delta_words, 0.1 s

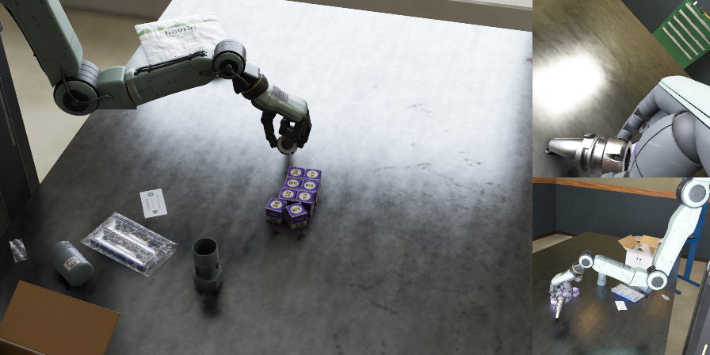R 16 1310 1605, 0 100 -6, 100 -1 -7, 26, tips 19 24 149, 20 85 150, 8 54 76, -14 51 67. Camera 1392, -2 66 75, 100 3 0

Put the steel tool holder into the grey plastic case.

R up 27 away 12 tipnear 2 close 15t502531492i505470491m500499500r500500500
